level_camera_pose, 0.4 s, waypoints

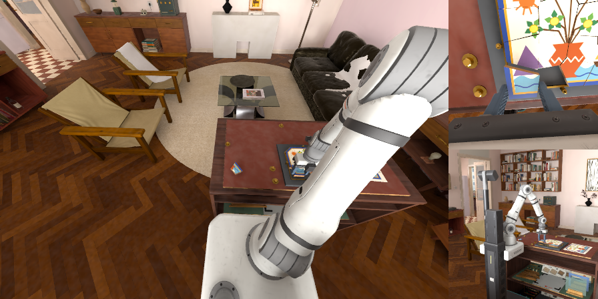R 367 638 368, 0 100 0, 100 0 -5, 52. Base. Head 3 52. Camera 1530, 0 78 62, 100 0 0
R592659342500600500600500495052 B500500500 E500500

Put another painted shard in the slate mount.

R591662342500600500600500495049
